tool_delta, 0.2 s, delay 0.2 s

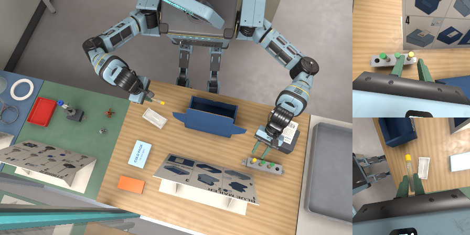R -198 1108 492, 30 95 5, -31 15 -94, 15. L 283 1201 247, -34 76 -55, -86 -1 51, 34. Base. Camera 1337, -7 94 33, 100 7 0

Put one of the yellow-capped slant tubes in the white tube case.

R431526571482527515486 L500500504501499499500 B500500500
